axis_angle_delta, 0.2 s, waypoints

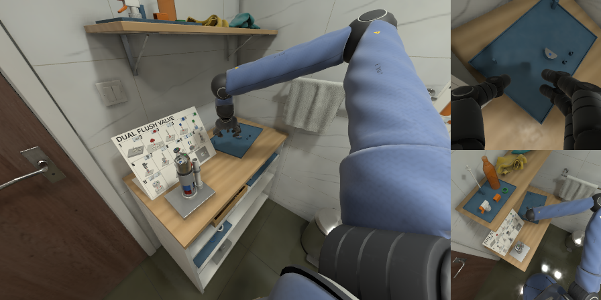R 808 -404 116, 48 -31 -82, -35 -93 14, 52, tips 0 -38 176, 15 36 178, -15 36 178. Base. Head -27 37. Camera 133 -46 571, 71 -36 -60, -46 -89 0

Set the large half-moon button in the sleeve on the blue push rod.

position: 2.7 -4.6 -1.0; rotation: -0.15 -0.16 -0.98 8.1; gripper: 5.1; thumb: 0.0 0.0 0.0; index: 0.0 0.0 0.0; middle: 0.0 0.0 0.0
base: 0.0 0.0 0.0
head: 0.1 0.0
